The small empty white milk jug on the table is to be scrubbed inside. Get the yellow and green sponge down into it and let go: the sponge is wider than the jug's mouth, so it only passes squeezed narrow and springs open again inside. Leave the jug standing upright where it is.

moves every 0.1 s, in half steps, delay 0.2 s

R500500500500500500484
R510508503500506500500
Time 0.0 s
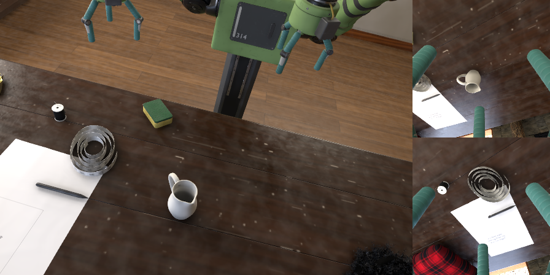C548 R461603414500600500598500481102e454567481 L564594395500600500598500481102e620553434

R525522510500516500500e486514507
R543544517500526500500e479522512
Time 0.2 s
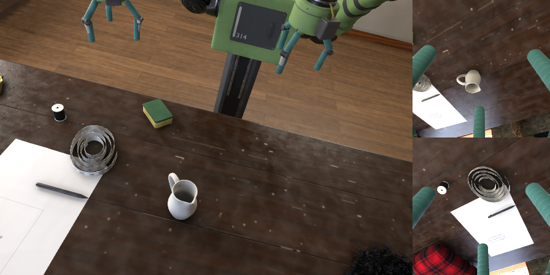C548 R461603415500600500598500480090e454567481 L564594395500600500598500481102e620553434

R560564524500532500500
R568582527500534500500e475532512
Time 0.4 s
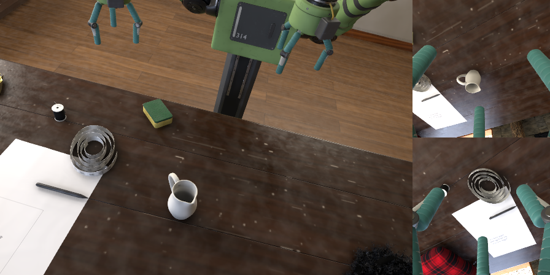C548 R464606416500600500597500474086e452569482 L564594395500600500598500481102e620553434

R570592527500536500500e476536508
R566598525500536498500e476540502
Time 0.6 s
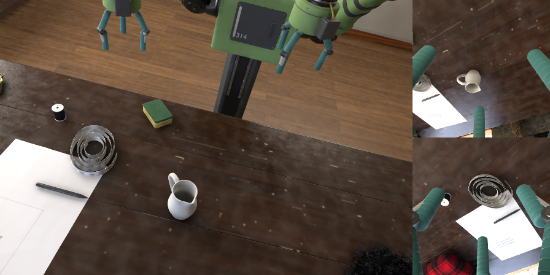C548 R469612418499600500593500465086e450571483 L564594395500600500598500481102e620553434

R562602524500536498500e478542496
R558604522500536498500
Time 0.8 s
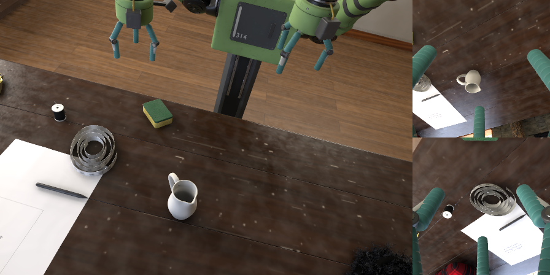C548 R475621420499600500589501455086e448574483 L564594395500600500598500481102e620553434

R554608520500536498500
R549610518500538498500e487542481
